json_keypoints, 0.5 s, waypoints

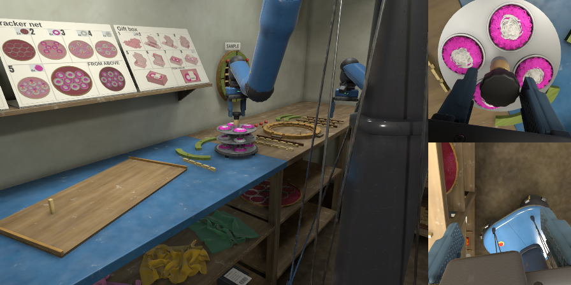R 572 -187 932, 0 0 -100, -42 -91 0, 94. L 578 308 947, -1 0 -100, -31 95 0, 52. Base. Camera -789 405 1233, 95 1 -30, 0 -100 -1
{"right": {"points": [571.7, -187.4, 1052.1, 596.2, -135.5, 932.3, 548.1, -238.8, 931.9]}, "left": {"points": [579.2, 308.4, 1067.0, 567.2, 342.5, 947.1, 589.6, 274.5, 946.9]}, "base": [0.0, 0.0, 0.000]}

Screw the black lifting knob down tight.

{"right": {"points": [571.8, -187.3, 1052.1, 596.3, -135.4, 932.3, 548.1, -238.7, 931.9]}, "left": {"points": [578.7, 308.3, 1067.1, 543.3, 314.2, 947.1, 614.0, 302.6, 947.1]}, "base": [0.1, 0.0, 0.000]}
